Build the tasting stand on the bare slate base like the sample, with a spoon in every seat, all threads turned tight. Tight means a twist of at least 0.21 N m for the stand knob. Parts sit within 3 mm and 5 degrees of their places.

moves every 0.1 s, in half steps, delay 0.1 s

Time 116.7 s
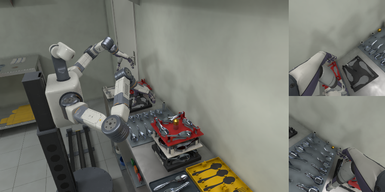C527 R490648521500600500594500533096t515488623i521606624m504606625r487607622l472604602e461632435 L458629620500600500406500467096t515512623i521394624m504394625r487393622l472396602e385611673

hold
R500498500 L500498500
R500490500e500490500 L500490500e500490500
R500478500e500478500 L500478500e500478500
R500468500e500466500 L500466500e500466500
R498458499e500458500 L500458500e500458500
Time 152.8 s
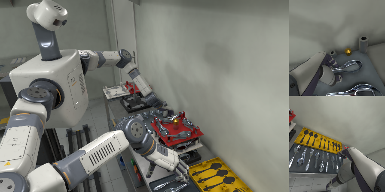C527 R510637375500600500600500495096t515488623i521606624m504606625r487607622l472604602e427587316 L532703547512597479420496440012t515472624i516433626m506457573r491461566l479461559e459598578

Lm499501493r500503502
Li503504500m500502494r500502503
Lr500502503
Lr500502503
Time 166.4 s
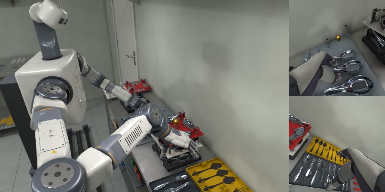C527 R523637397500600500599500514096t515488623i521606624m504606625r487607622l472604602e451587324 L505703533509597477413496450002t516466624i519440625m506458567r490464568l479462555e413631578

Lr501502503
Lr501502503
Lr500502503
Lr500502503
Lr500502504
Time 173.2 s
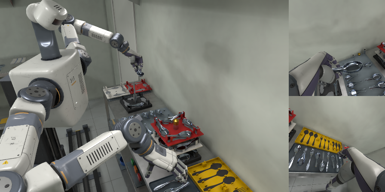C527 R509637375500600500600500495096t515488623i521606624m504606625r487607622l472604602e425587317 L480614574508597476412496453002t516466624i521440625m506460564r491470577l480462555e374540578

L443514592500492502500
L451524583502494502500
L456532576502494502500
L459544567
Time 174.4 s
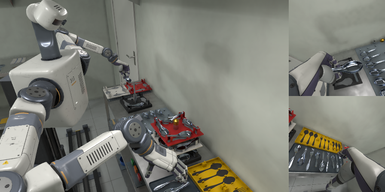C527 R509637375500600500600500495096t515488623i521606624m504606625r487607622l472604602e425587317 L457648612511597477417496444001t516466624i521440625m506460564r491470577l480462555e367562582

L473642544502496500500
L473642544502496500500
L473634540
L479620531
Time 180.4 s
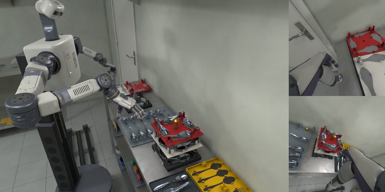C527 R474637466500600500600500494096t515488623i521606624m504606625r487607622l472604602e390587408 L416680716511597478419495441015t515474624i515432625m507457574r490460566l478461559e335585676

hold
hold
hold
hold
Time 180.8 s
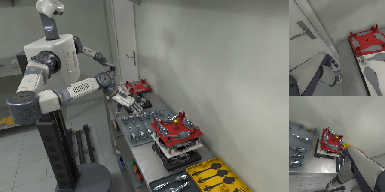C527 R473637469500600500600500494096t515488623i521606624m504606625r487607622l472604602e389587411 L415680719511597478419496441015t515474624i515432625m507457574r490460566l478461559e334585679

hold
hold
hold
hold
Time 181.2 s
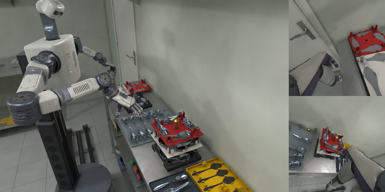C527 R473637469500600500600500494096t515488623i521606624m504606625r487607622l472604602e389587411 L415680719511597478419495441015t515474624i515432625m507457574r490460566l478461559e334585679

hold
hold
hold
L504498486500508500500
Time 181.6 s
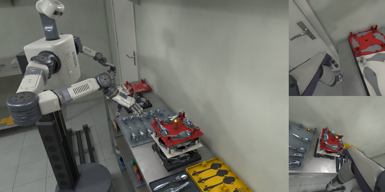C527 R473637468500600500600500494096t515488623i521606624m504606625r487607622l472604602e389587411 L416680719511597478419496441015t515474624i515432625m507457574r490460566l478461559e334585679

L509494465500520500500
L518486434500536500500
L524482406500550500500
L534476380500566500500
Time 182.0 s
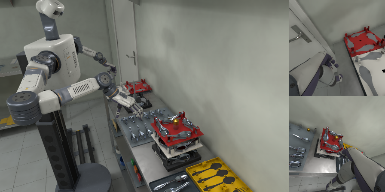C527 R473637469500600500600500494096t515488623i521606624m504606625r487607622l472604602e389587411 L417679713508597477413496451015t515474624i515432625m507457574r490460566l478461559e333586678

L541474360500578500500
L543472349498582500500
L541474346498584500500
L541476346498584500500
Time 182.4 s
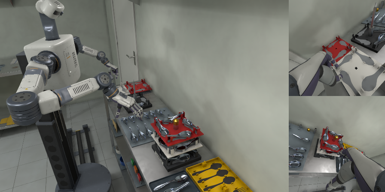C527 R473637469500600500600500494096t515488623i521606624m504606625r487607622l472604602e389587411 L424673683495597477400496504015t515474624i515432625m507457574r490460566l478461559e335587679

L543478347498584500500
L543482347498584500500
L543486345500584500500e630474548
L541492344500584500500e668462543
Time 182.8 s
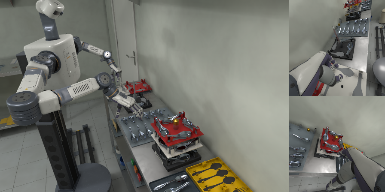C527 R473637469500600500600500494096t515488623i521606624m504606625r487607622l472604602e389587411 L432669654483597483418496557015t515474624i515432625m507457574r490460566l478461559e353585687

L541496342498584502500e692468530
L540500342498582502500
L539506348498580500500
L536512352500578500500
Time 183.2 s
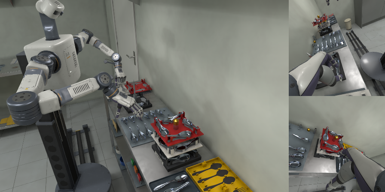C527 R473637469500600500600500494096t515488623i521606624m504606625r487607622l472604602e389587411 L439669625476597495460495592015t515474624i515432625m507457574r490460566l478461559e391580690

L536518354500578500500
L533524355500576500500
L535528362498574500500e675528382
L533534359498574500500e660532362
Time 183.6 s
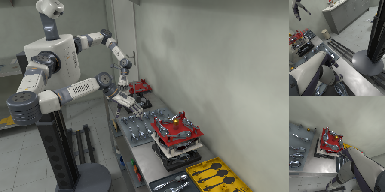C527 R473637469500600500600500494096t515488623i521606624m504606625r487607622l472604602e389587411 L445672601476597506505495600015t515474624i515432625m507457574r490460566l478461559e420583678

L533538359498574500500e641542341
L533544355498576500500e619552324
L533546355500578498500e595556308
L530542363500572498500e566552312
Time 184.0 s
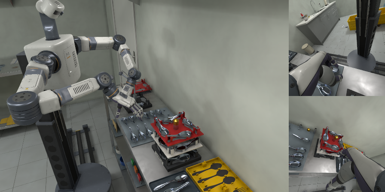C527 R473637469500600500600500494096t515488623i521606624m504606625r487607622l472604602e389587411 L452679574481597516552496585015t515474624i515432625m507457574r490460566l478461559e449590649

L526538379498564498500e540546326
L517540410498548500500
L511542439500534500500
L507540469500518498500
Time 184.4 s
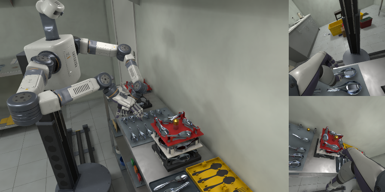C527 R473637468500600500600500494096t515488623i521606624m504606625r487607622l472604602e389587411 L458687551490597522584496555015t515474624i515432625m507457574r490460566l478461559e458600615

L504534486
L502522498
L500510500500500500500
hold
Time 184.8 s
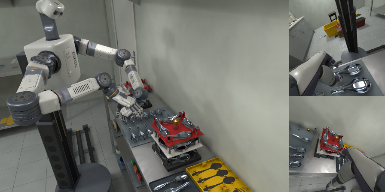C527 R473637469500600500600500494096t515488623i521606624m504606625r487607622l472604602e389587411 L458694547492597523588496548015t515474624i515432625m507457574r490460566l478461559e457606607

hold
hold
L500516498
L498532498
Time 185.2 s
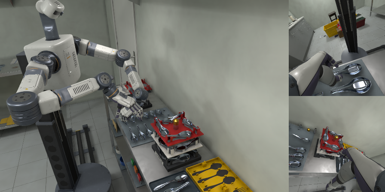C527 R473637469500600500600500494096t515488623i521606624m504606625r487607622l472604602e389587411 L459695546492597523588496548015t515474624i515432625m507457574r490460566l478461559e457606606

L496540497
L498536498e492518485
L500524498
L500516500
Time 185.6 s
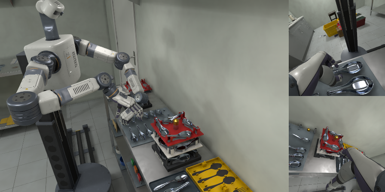C527 R473637469500600500600500494096t515488623i521606624m504606625r487607622l472604602e389587411 L458702546492597523588496548015t515474624i515432625m507457574r490460566l478461559e455610603

hold
hold
hold
Lt501492500i504506500m499503494r500504501l501501495
Li504507500m499501493
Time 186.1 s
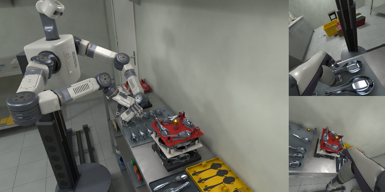C527 R473637469500600500600500494096t515488623i521606624m504606625r487607622l472604602e389587411 L458703546492597523588496548015t515474624i515432625m507457574r490460566l478461559e455611603

Li504507500m499501493r500503501
Li503504500m500501495r500502503
Lr500502503
Lm500501498r500502503
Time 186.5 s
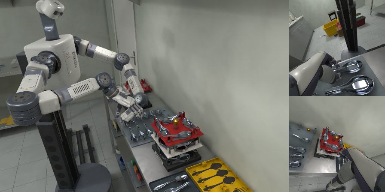C527 R473637469500600500600500494096t515488623i521606624m504606625r487607622l472604602e389587411 L458703546492597523588496548003t516467624i520440625m506459566r490464568l479462555e455611603

Lr500502503
Lr500502503
Lr500502503
Lr501502504
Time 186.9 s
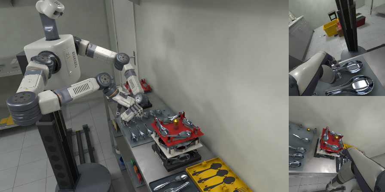C527 R473637469500600500600500494096t515488623i521606624m504606625r487607622l472604602e389587411 L458703546492597523588496548001t516466624i521440625m506460564r490468574l479462555e455611603

hold
Lr500501503
hold
L500490500
L500472500
L503450508498494500500
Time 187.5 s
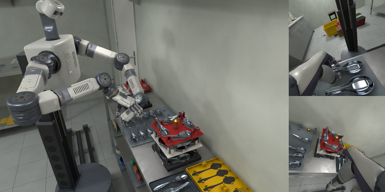C527 R473637469500600500600500494096t515488623i521606624m504606625r487607622l472604602e389587411 L458702546492597523588496548002t516466624i521440625m506460564r491469577l479462555e455610604

L504436525498488500500e516452557
L511424552500474500500e513440589
L514418581500462500500e502434624
L519412604500450500500e486432650
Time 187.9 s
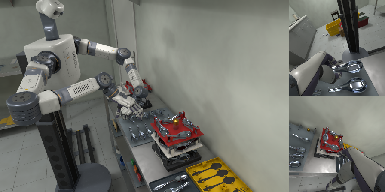C527 R473637468500600500600500494096t515488623i521606624m504606625r487607622l472604602e389587411 L459689552490597522582496557002t516466624i521440625m506460564r491469577l479462555e458599620

L520408614500444502500e467434657
L521406618500442502500e449430654
L519406616500442502500e435436642
L519404616500442502500e422438632
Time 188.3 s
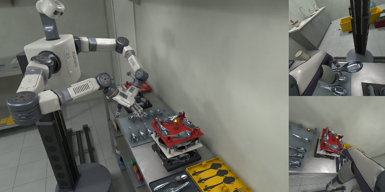C527 R473637469500600500600500494096t515488623i521606624m504606625r487607622l472604602e389587411 L462674571484597517559496580002t516466624i521440625m506460564r491469577l479462555e452589643

L519406616500442502500e409446622
L519412616500444502500e403456609
L520416614502446500500e397464594
L520424612502446500500e400474578
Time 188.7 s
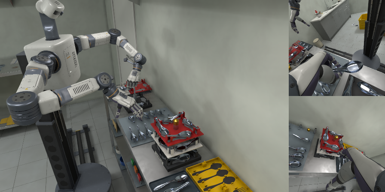C527 R473637469500600500600500494096t515488623i521606624m504606625r487607622l472604602e389586411 L467653596478597508520497598002t516466624i521440625m506460564r491469577l479462555e430576672

L517436606500448502500e406482563
L517448604500450502500e412492552
L516460599500452502500e419496541
L515474593502456500500
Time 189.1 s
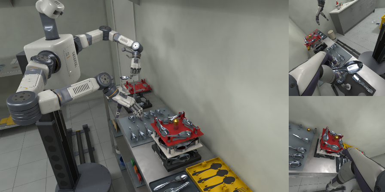C527 R473637469500600500600500494096t515488623i521606624m504606625r487607622l472604602e389586411 L469642614476597500489497599002t516466624i521440625m506460564r491469577l479462555e416574681

L513486587502458500500
L513502579502462500500
L512518569500466500500
L510534558500470500500
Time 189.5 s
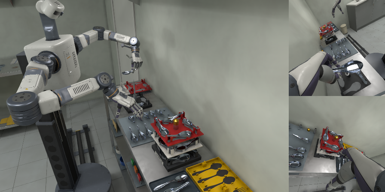C527 R473637469500600500600500494096t515488623i521606624m504606625r487607622l472604602e389587411 L472639631477597494461497592002t516466624i521440625m506460564r491469577l479462555e403575687

L509548548500476500500
L506564539500482500500
L504578529500486500500
L503596519502490500500
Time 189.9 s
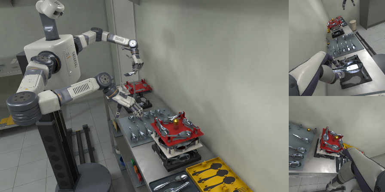C527 R473637469500600500600500494096t515488623i521606624m504606625r487607622l472604602e389587411 L474647641478597489446497584002t516466624i521440625m506460564r491469577l479462555e399578688

L502614510e536514489
L501630504500498500500e553522482
L500638502
L500632500
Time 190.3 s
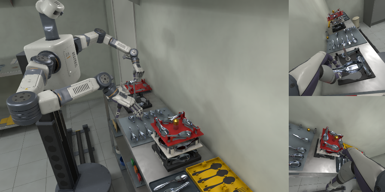C527 R473637469500600500600500494096t515488623i521606624m504606625r487607622l472604602e389587411 L474668644478597489442496582002t516466624i521440625m506460564r491469577l479462555e405581686

L498616500
L500588500
L498562500e510544487
L500536500e499532494
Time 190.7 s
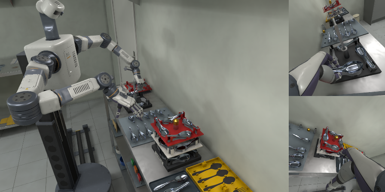C527 R473637469500600500600500494096t515488623i521606624m504606625r487607622l472604602e389587411 L474691644478597488442497582002t516466624i521440625m506460564r491469577l479462555e414590681

hold
hold
hold
hold
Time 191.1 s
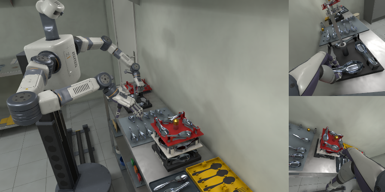C527 R473637469500600500600500494096t515488623i521606624m504606625r487607622l472604602e389587411 L474696644478597488442497581002t516466624i521440625m506460564r491469577l479462555e414595680

L500500500
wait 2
L502506498502500500500
L502512498
L502516498
L500516498
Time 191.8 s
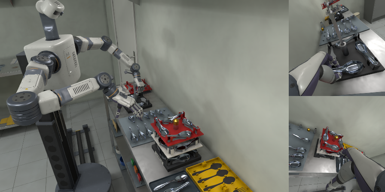C527 R473637469500600500600500494096t515488623i521606624m504606625r487607622l472604602e389587411 L475697643478597489442496581002t516466624i521440625m506460564r491469577l479462555e415595680

L500510498
Le492510501
hold
hold
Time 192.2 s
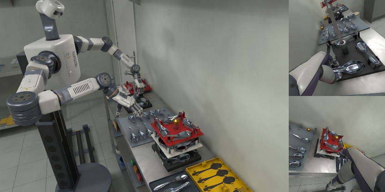C527 R473637469500600500600500494096t515488623i521606624m504606625r487607622l472604602e389587411 L475699643478597489442496581001t516466624i521441625m506460564r491469577l479462555e415597679

hold
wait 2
Lt499507500i495492500m501498509r500492491l500500504
hold
Ll500499504
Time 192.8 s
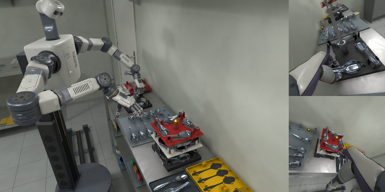C527 R473637469500600500600500494096t515488623i521606624m504606625r487607622l472604602e389587411 L475699643478597489442496581003t516467624i520439625m506459566r491468575l479462555e414598679

L500494500t500503500i498498500m500498504l500499501
L500480500m500499501r500499499l500499501
L500460500i499500500m500499501
L500428500
